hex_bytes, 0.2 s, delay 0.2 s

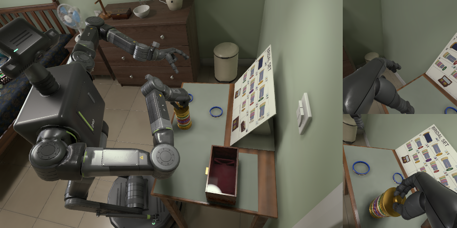R -95 764 681, 0 100 1, 89 0 46, 13, tips 14 31 124, 24 58 125, 6 59 125, -10 43 56, -22 42 51. L -77 713 928, 61 74 -29, -50 8 -86, 95, tips 15 8 124, 24 -101 126, 6 -102 125, -10 -40 66, -21 -39 60. Camera 915, -14 76 63, 98 18 0

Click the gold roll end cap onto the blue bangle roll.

800800800800800800FFF7F97E78187F88138047F881C80D80080080080080080080080080080080080004B800800800800800800800800800800800800800800800
